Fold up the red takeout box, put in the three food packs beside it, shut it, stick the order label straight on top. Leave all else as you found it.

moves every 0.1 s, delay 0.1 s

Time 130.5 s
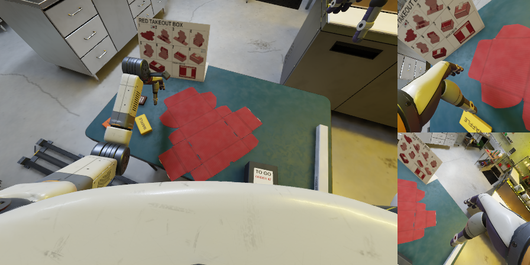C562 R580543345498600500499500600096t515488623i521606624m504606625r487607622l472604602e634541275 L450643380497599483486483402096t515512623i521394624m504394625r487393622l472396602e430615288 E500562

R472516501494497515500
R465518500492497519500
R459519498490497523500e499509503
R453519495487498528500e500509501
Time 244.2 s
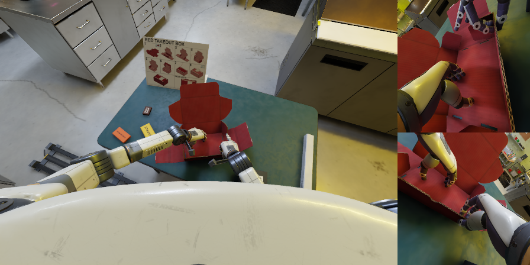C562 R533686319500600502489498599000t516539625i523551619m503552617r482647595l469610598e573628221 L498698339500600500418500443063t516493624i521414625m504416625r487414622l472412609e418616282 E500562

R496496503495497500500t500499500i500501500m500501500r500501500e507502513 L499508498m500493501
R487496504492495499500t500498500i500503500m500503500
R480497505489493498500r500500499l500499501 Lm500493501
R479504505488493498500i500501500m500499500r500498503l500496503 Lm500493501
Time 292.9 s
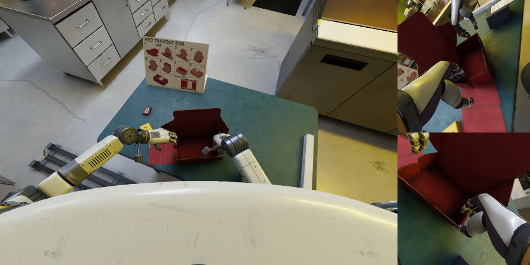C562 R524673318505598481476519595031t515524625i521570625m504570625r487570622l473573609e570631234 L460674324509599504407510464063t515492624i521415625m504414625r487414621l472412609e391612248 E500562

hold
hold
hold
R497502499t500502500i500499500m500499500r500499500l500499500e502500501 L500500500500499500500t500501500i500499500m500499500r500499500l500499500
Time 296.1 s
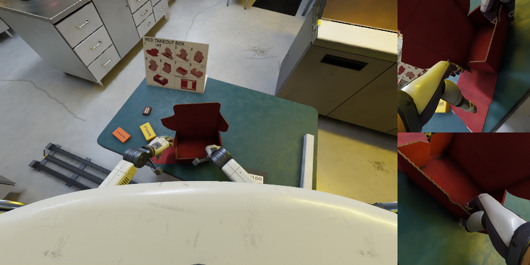C562 R516697315504598482480519596000t516539624i523553625m504552623r488548621l473550609e573631238 L457690324495599516436510424096t515510624i521398626m504396625r487396622l472398603e411624227 E500562

L536500516
L528501517
L516500512
L507500505m501499500
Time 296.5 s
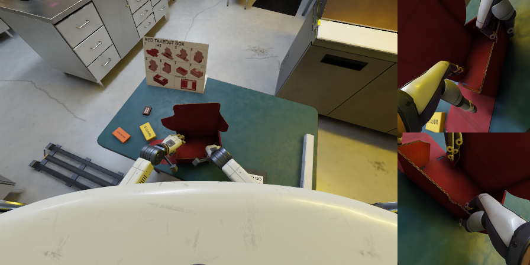C562 R515697315504598482480519596000t516539624i523553625m504552623r488548621l473550609e572631238 L472690329495599516436509424096t515510624i521398626m504397625r487396622l472397603e425629231 E500562

Rt502528487i497484493m500499500
hold
hold
hold
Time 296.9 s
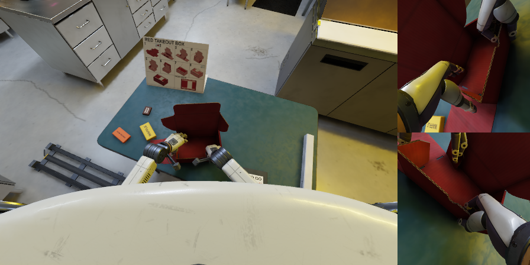C562 R516697315504598482480518596000t519539624i527552625m504551624r488547621l475550609e572631238 L473689329495599516436510424096t515510624i521398626m504396625r487397622l472398603e426629231 E500562

Ri492484492m500496498l497501500 Lr500499500
L499501502r500498500
hold
hold
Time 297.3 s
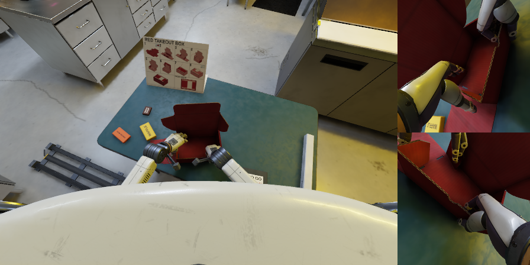C562 R516697315504598482480518596000t517539624i524552625m504551623r488548621l474550609e572631238 L473689330495599517436510424096t515510624i521398626m504396625r488396622l472398603e426629231 E500562

Rt501528487l500499500 Lr500499499
hold
hold
L478500493500505499500t500486501i500509500m500511500r500511500l500509504
L458500486499511498500r500513500
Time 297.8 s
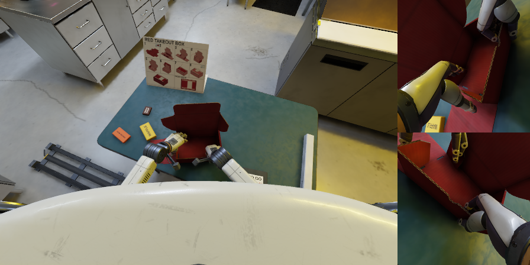C562 R515697315504598482480519596000t517539624i524552625m504551623r488548621l473550609e572631238 L472689329496598517435510425094t515507624i521400626m504398626r488398621l472399604e423629231 E500562

L447500485498517496500t500488500i500510499m500511500r500513500l500508504
L454499489497519494500t500492499i500509499m499510500r500505500l500508503e424463525
L460500493496520493500t500495500i500502500m500503500r500505500l500505502e436462531
L463500494496520492500t500497500i500504500m500504500r500504500l500505501e453467526
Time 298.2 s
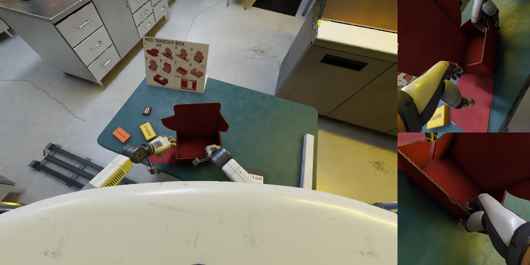C562 R516697315504598482480519596000t517539624i524552625m504551623r488548621l473550609e573630238 L456689324504599515421512439067t515494624i521412625m504411626r488410621l472409609e401620235 E500562

L463499493499517489500t500492500i500504500e475480508
L462497490502513485500t501482499i500510500m500505500e492493490
L466495486506508481500t500497500i500502500m500502500e504502477
L471494486508503479500t500506500i500498500
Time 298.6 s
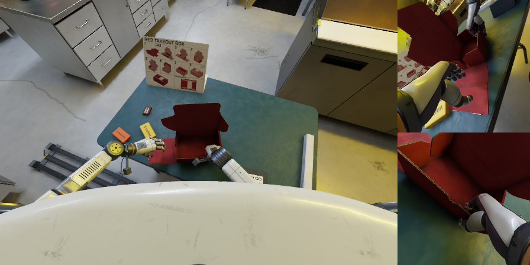C562 R516697315504598482480519596000t517539624i524552625m504551623r488548621l473550609e572630238 L443688320521597512413524456051t515482624i521418625m504414626r488413621l472413609e388611239 E500562

L475495485509499479500
L477497487510497480500
L484508491509496483500
L492520497507497486500
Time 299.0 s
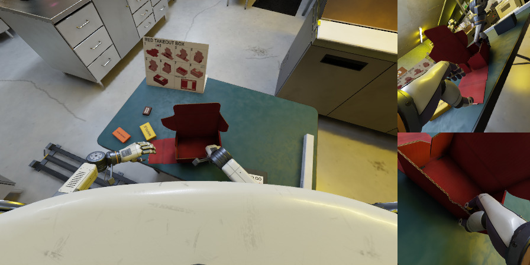C562 R516697315504598482480519596000t517539624i524552625m504551623r488548621l473550609e572631238 L434686316545586524424551461061t515491624i521415625m504414626r488413621l472412609e393614230 E500562

L499521501504498491500
hold
hold
Rt500528487i496482492m501496498r501497498l499501500
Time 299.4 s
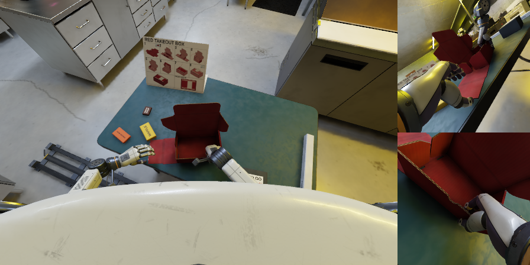C562 R516697315504598482480519596000t517539624i524552625m504551623r488548621l473550609e572631238 L433692316554579530431561462062t515491624i521415625m504414626r488413621l472412609e400619233 E500562

hold
L500501500
Ri499485493r500498499
L501501500
hold
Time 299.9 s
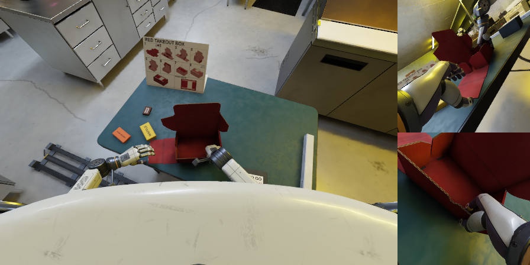C562 R515697315503598482480519596000t516539624i521552625m505551623r488548621l473550609e572631238 L433692315553579530431561462062t515491624i521415625m504414626r488413621l472412609e400619233 E500562

Ri497483492
hold
hold
R501483500 L500500499
R501463501i498484492m500496497 L500500497
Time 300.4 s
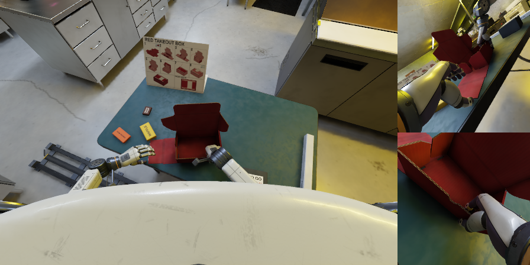C562 R516697315504598482480519596000t516539624i521553625m505551624r488548621l473551609e572631238 L433692315553579530431561462062t515491624i521415625m504414626r488413621l472412609e400619233 E500562

R500462503
R500481500i497482491m500494496 L502500500
Ri493480490m500495497 L518500511
R500502500 L535499520
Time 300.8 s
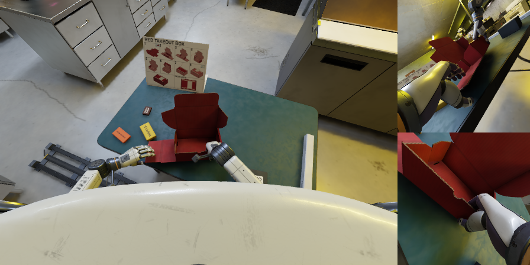C562 R516686315504598481480520596000t516540624i521553625m505552623r488549622l473551609e574630238 L435692315553579530431561462062t515491624i521415625m504414626r488413621l472412609e401620232 E500562

R500517500t501526488i498483493m500494497r501495498 L534498521500501500500
R501531498 L521495514
R498534496i500485494 L511485507499501501500e492496500
R496525497i502487494 L511476502498502503500e483490493
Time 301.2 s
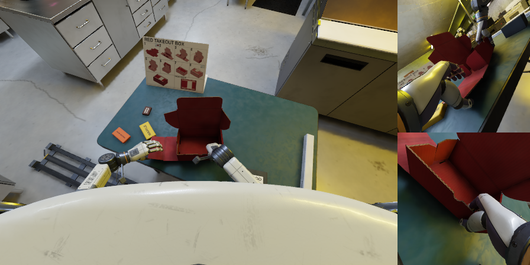C562 R516694314504598481480520596000t514540624i517553626m504551623r488548621l473551609e573630237 L444690321553580529430561462065t513494624i521415625m504414626r488413621l472412609e404622235 E500562

R497513499 L516465500497505505500t502496501e475485493
L524460500497508506500t502497501e474483500
Rt503527487i502486494r500499499 L532459501497511507500t502497500e475484509
L536463502497513507500t502498500
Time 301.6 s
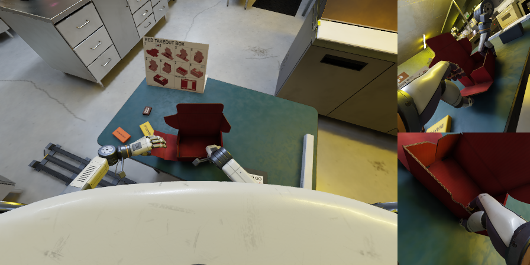C562 R516697315504598482480519596000t515540624i519553625m504551623r488547621l473551609e572631238 L452676322549585521422553467062t515491625i521415625m504414626r488413621l472412609e394615235 E500562

L542469502497513508500
Ri498483492 L547475502497513508500
L553482502498510507500
L554489503499507504500t500498500
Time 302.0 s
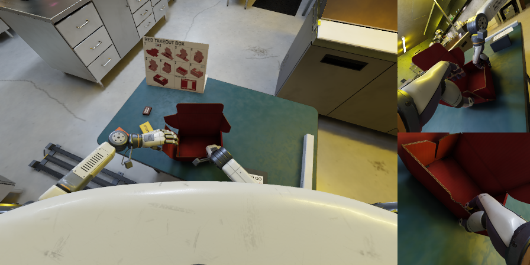C562 R516697315504598482480519596000t517539624i525552625m505550622r488547620l473551609e572631238 L469666322542590510412543479062t517492625i521415625m504414626r488413621l472412609e391613245 E500562

Rt501528487i495482491m500497498 L554500503499505503500t499498500
L548511503499504502500
L536521502499503503500t498498500
Rt501528487i499484493 L525525501499502503500
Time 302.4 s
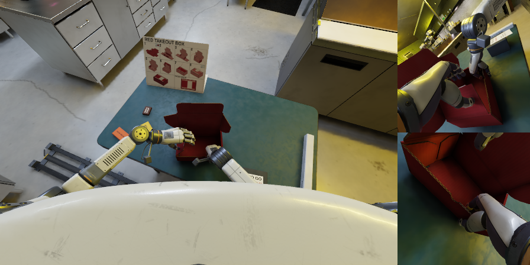C562 R516697315504598482480519596000t516539624i520553625m504550622r488547620l473551609e572631238 L487668322539592506410539483065t516494624i521415625m504414626r488413621l472412609e400618254 E500562

Ri500486494 L514519501500501503500t498495500
hold
Ri498483492
Ri499484493
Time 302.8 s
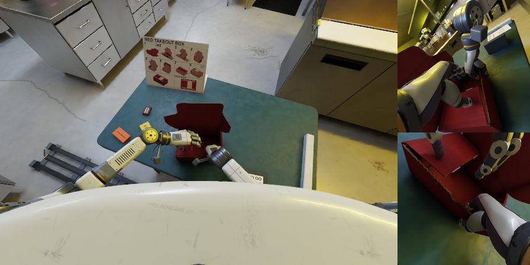C562 R516697315504598482480519596000t516540624i520553625m504550622r488547620l473551609e572631238 L491673323536593506408537484062t515491624i521415625m504414626r488413621l472412609e404620255 E500562

hold
Ri500486494r500498499 L490495503500499501500t499504500i500496500m500496500r500496500l501498500
L473484506499498503500t500505500
L455477508499496504500t500507500
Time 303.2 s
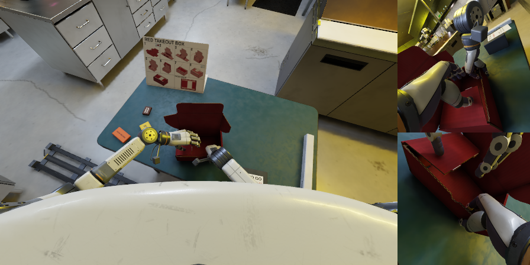C562 R515697315503598482480519596000t515540624i519553625m504551622r488547620l473551609e572631238 L489672323535593506408536484063t515491624i521413625m504413626r488411621l473411609e403620255 E500562

L445478507499496504500t500506500l499498499
L442487503499497504500
L440494500499498503500t499502500
L440499498499498503500t500499500l500501501
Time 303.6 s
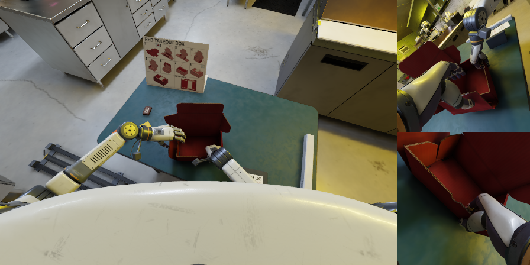C562 R516697315503598482480519596000t515540624i518553625m504551623r487547620l473551609e572631238 L469665325530595507407530479072t515498625i521411625m504411626r488409621l472409608e391612252 E500562

L439501497499497503500
L439501497499497503500l501501501
L439501497499498503500l500499500e478475487
L441504497e482479489
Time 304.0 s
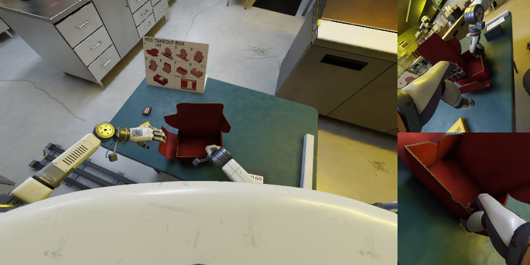C562 R516697315503598482480519596000t515540624i518553625m504551623r487547620l473551609e572631238 L443665323526596507407527475071t515497624i521411625m504411626r488409621l473410609e379601245 E500562

L443510497500499502500e488485491
L454524498500499500500
L469541500500499498500
Rt502527488r501497499 L492552501500501496500
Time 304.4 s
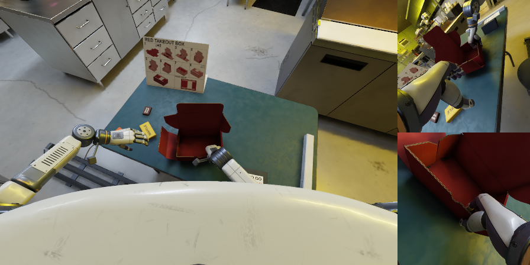C562 R516697315503598482480519596000t515540624i518553625m504551623r487547620l473551609e572631238 L425670322525597507407526474071t515497624i521411625m504411626r488409621l472408608e376598242 E500562

L510551503501502495500
L526533506501503493500
L539505507501505492500
L546482509499507490500
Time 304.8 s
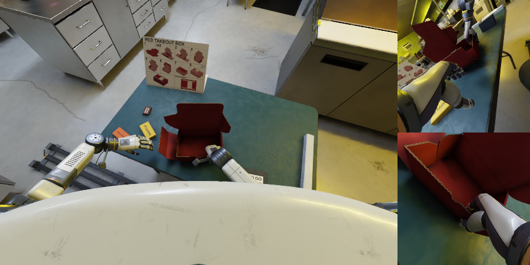C562 R516697315503598482480519596000t515540624i518553625m504551623r488547620l473551609e572631238 L430686323533594507409534477071t515497624i521411625m504411626r488409621l472408608e387609246 E500562

L548469509498508490500e507504515
L550470508496509491500e508503519
L553474506495510494500e510504522
L558483505494511498500
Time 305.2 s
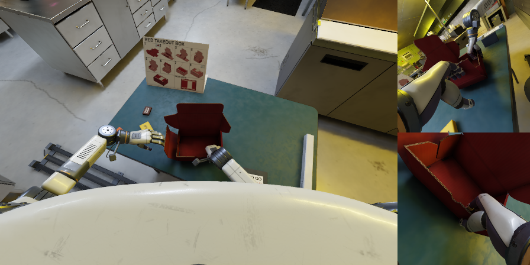C562 R516697315504598482480519596000t515540624i518553625m504551623r488547620l473551609e572631238 L449676325545589500411544486071t515497624i521411625m504411626r488409621l472408608e391612252 E500562

L560493505493511503500
Rm500497499r501496498 L557508505494511507500i500499500
L551525505497510511500
L536530504499508511500
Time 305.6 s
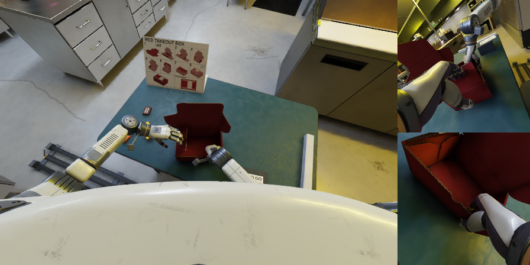C562 R516697315504598482480519596000t515540624i518553625m504551623r488546620l473551609e572631238 L472676327537592486407537497071t515497624i521411625m504412625r488409621l472408608e403616266 E500562

L519519502m500498500
L505507501
hold
Lm499499500
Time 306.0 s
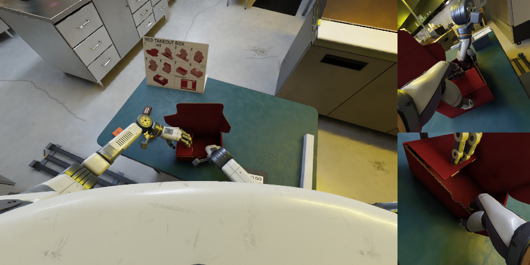C562 R516697315503598482480519596000t515540624i518553625m504551623r488546620l473551609e572631238 L477681327532594485405532500072t515497624i521411625m504410625r488409621l472408608e407617270 E500562

hold
L500501501
L501505501500501501500t500496500i500505500m500505500r500505500l500506501
L502511502500503502500
L502517502500504502500t500496500i500505500r500505500l500506500
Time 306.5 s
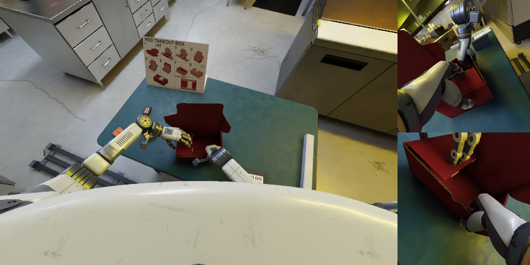C562 R516697315503598482480519596000t515540624i518553625m504551623r488546620l473551609e572631238 L477683327531594485405531502067t515494624i521414625m504411625r488413621l473413609e408617271 E500562

L501518501t500496500i500505500m500505500r500505500l500504500
L500517500t500496500i500505500m500505500r500505500l500504500
L499514500t500496500i500505500m500499500r500505500l500505500
L498511501500500501500t500496500i500501500r500505500l500505500
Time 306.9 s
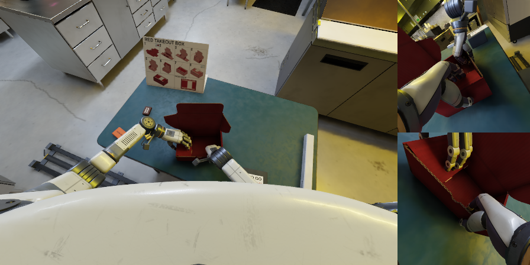C562 R515697315503598482480519596000t515540624i518553625m504551623r488546620l473551609e572631238 L477688327530594484405531504058t515490624i521419625m504416625r488418621l473418609e411618272 E500562

L497509501500500502500t500499500m500501500r499500500l500502500
L498508501500500504500t500494500i500504500m500504500r500501500
L498507501501500506500t500494500
L498506501501501508500t500494500i500505500m500504500l500501500
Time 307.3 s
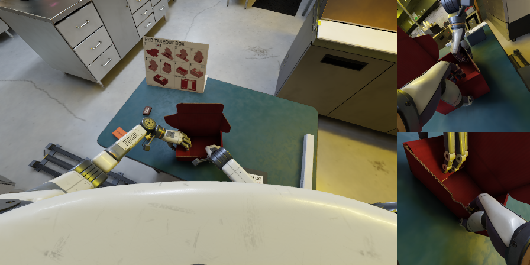C562 R516697315503598482480519596000t515540624i518553625m504551623r488546620l473551609e572631238 L477691328527595484404528504053t515487625i521421625m504417625r488420621l473421609e412618273 E500562

L498506500501501509500t500494499i500505500m500504500l500503500
Rt501526488i502486495r501495497 L498506500501501509500t500495499i500505500m500504500l500504500
L498506501501501509500t500495499i500505500m500504500l500504500
L498506501501501508500t500496500i500504500m500504500l500504500
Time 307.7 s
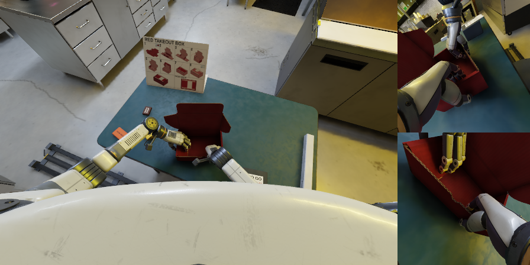C562 R516697315503598482480519596000t515539624i520553626m504551623r488546620l473551609e572631238 L475693328515598485402516506041t515480624i521426625m504422625r488420621l473425609e412618274 E500562

L498505501500501508500t500496500i500504500
R500506498 L497505500500501507500t500495500i500505500m500503500r500501500l500503500
L496504501t500494499i500505499m500503499l500503500
L495503501500500500500t500493499i500506499m500504500l500504500
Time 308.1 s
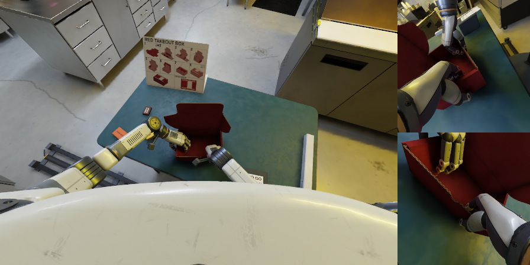C562 R516697315503598482480519596000t515539624i520553626m504550623r488546620l473551609e572631238 L474694327507599485401508507033t515476624i521430625m504425625r488421621l473428609e412617275 E500562

L494501501500499496500t501493499i499506499m500504500r500501500
L494500501500499493500t501493499i499506499m500504500l500503500
L494499502500499492500t501493499i499509499m500504500r500502500l500503500
L494499502499499492500t500493499i500511498m500504500l500503500
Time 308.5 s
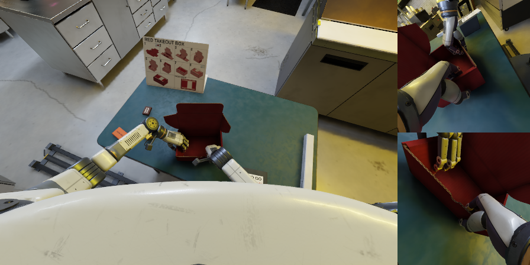C562 R515697315503598482480518596000t515539624i520553626m504550623r488546620l473551609e572631238 L473694327513598485401514506025t516470623i521430625m504430625r488422621l473432609e411617274 E500562

L494499502499499492500t500492498i500514497m500505499l500503500
L496499501499499492500t500491497i500515496m500506498r500502500l500503500
L496499501499499493500t501490497i499516496m500506498l500503500
R502506498m501498500 L497498502t501488497i499516496m500506498r500502500l500501500
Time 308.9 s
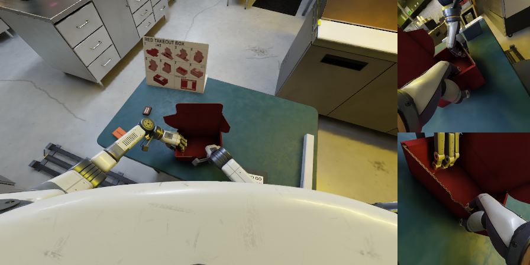C562 R515697315503598482480518596000t515539624i520553626m504550623r488546620l473551609e572631238 L472694327524596484403525505021t515468623i521432626m504432625r488424621l473435609e412618273 E500562

L498498502500499498500t501487496i499516495r500502500l500502500
Lt501486496i500517495m501506498r500502500
Lt501484495i499518494m501507498r500503500
hold
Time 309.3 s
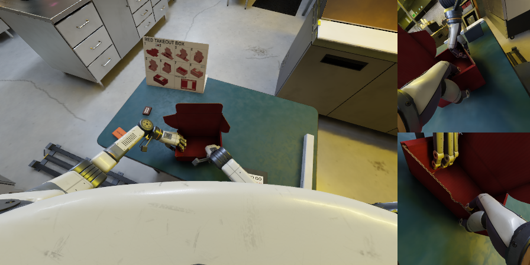C562 R515697315503598482480519596000t515539624i520553626m505551623r488546620l473551609e572631238 L472694327525595484404526504020t515468623i521433626m504433625r488426621l472435610e412618273 E500562

Lt501482494i499519494m500507498r500503500l500503499
Lt502481493r500503500
Lt502480493i500518494m500506498
Lt503479492i499518494m500506498r500503499
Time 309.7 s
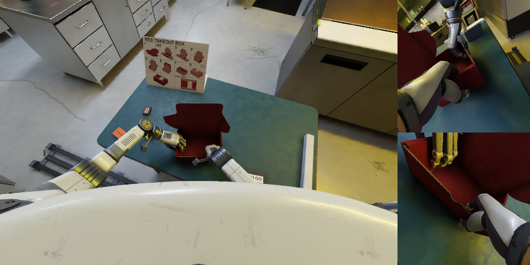C562 R515697315503598482480519596000t515539624i520553626m505551623r488546620l473551609e572631238 L472694327525595484404526504014t515466623i521437625m504436624r488430621l472437609e412618272 E500562

Lt503478491r500503499
L500499501t503477490i499518493m500506498l501501500
Lt503476490i499519493r500502500l500501500
L501500500t503475489m500506498r500502500
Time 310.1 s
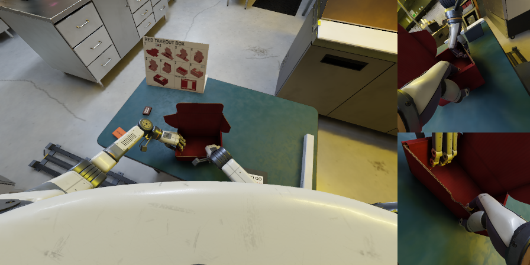C562 R515697315503598482480518596000t515539624i520553626m505551623r488546620l473551609e572631238 L471694328526595484404527504010t515464622i522439625m504439624r488433620l473438609e412618273 E500562

L501500500t504474489i498519492
L501501500t504473488i499519493m500505499r500502500
Lt505472487i499518492r500502500l500501500e499498503
Lt505472486i500519492m500504499r500502500
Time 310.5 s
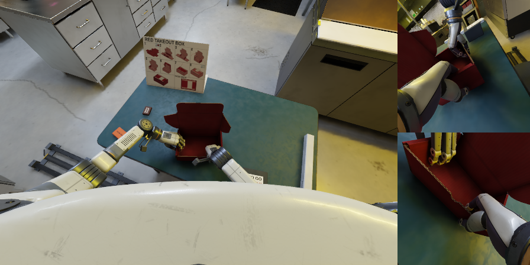C562 R515697315503598482480518596000t515539624i520553626m505551623r488546620l473551609e572631238 L471695328526595484404526504004t514462622i521443625m504442623r488435621l472438609e412618273 E500562

L502501500t505470485i499520491m500505498r500502500
Lt505469484r500502500l500502500
Lr500502500
hold
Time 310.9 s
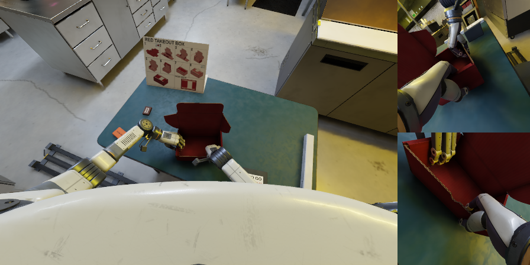C562 R515697315503598482480518596000t515539624i520553626m505551624r488546620l473551609e572631238 L471695328525595484404526504004t514462622i517443624m503443623r488437620l472439609e412618273 E500562

Lt507469484i503521491r500502500l501502500
hold
L502501501500501504500
L504502499501502511500r500502500
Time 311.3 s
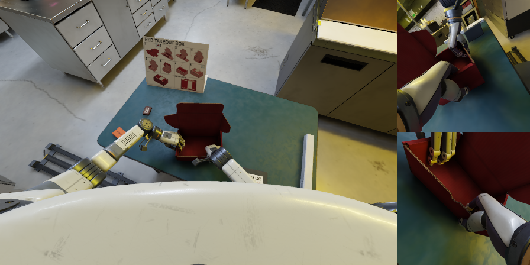C562 R515697315503598482480518596000t515539624i520553626m505551623r488546620l473551609e572631238 L471695328524596484403525504004t516462623i523443625m504443623r488440620l473441609e412617274 E500562

L505503498501503518500
L505504498502503521500
L505505498501503521500m501504499r500502499l500501500
L504506498502503521500
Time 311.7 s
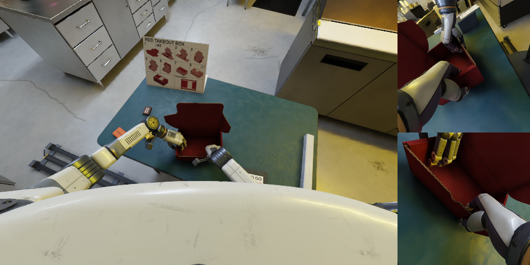C562 R515697315503598482480518596000t515539624i520553626m505551623r488546620l473551609e572631238 L472695328503599486400504508004t516462623i524444625m504444623r488441620l473442609e411616276 E500562

L503506498501503517500
L502506498501502510500
hold
hold
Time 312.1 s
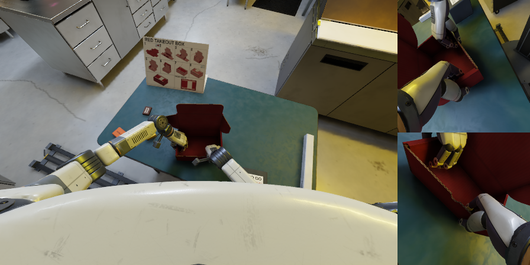C562 R515697315503598482480518596000t515540624i520553626m505551624r488546620l473551609e572631238 L472695328485598487401487510004t517463623i524445625m505445623r488443620l473442609e412615280 E500562

Lt503467484i496519491m500501500l500501500
Lt501484494i498509497
Lt500501500i501500500m500499500l500499500
Rm500497498r502495497 Lt501502500i502498500m500498500r500497500l500497500
Lt501503499i501495500m500495500r500495500l500494500
